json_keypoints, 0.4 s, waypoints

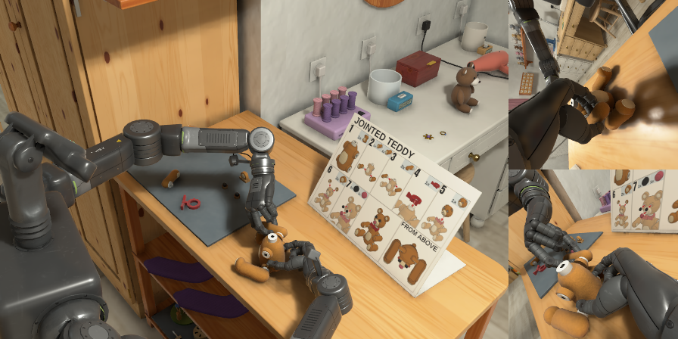R 550 16 42, -48 78 -40, 84 54 3, 31, tips 20 11 125, 15 70 124, 7 45 63, -11 43 56, -22 42 51. L 563 82 79, 25 -44 -87, 86 51 -1, 21, tips 15 -28 124, 23 -64 125, 5 -64 125, -10 -43 56, -22 -42 51. Base. Camera 27 -764 1028, 40 69 -61, 86 -51 -1
{"right": {"points": [607.0, -77.4, 90.3, 527.9, 2.5, 41.0, 571.2, 29.9, 42.7], "thumb": [20.2, 11.2, 124.8], "index": [15.2, 70.3, 124.4], "middle": [6.7, 44.7, 62.9], "ring": [-10.5, 42.7, 56.0], "little": [-21.7, 41.7, 51.1]}, "left": {"points": [533.3, 134.6, 183.2, 580.6, 92.8, 79.1, 545.0, 71.9, 79.6], "thumb": [14.7, -27.7, 124.0], "index": [22.7, -64.1, 125.0], "middle": [5.2, -63.8, 125.5], "ring": [-9.9, -43.2, 56.5], "little": [-21.9, -42.0, 51.1]}, "base": [0.0, 0.0, 0.000]}

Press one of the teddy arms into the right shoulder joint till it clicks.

{"right": {"points": [607.0, -76.9, 90.8, 534.3, 6.7, 41.0, 565.2, 26.2, 42.2], "thumb": [20.2, 41.4, 118.9], "index": [18.6, 45.0, 115.3], "middle": [6.6, 45.0, 63.5], "ring": [-9.9, 43.3, 55.9], "little": [-21.6, 41.7, 50.8]}, "left": {"points": [533.4, 133.8, 183.7, 574.1, 88.2, 79.6, 551.5, 74.8, 79.9], "thumb": [17.9, -55.3, 114.1], "index": [22.4, -50.7, 121.1], "middle": [5.2, -50.6, 119.4], "ring": [-9.9, -43.2, 55.4], "little": [-21.3, -41.3, 51.3]}, "base": [-0.2, -0.1, -0.001]}
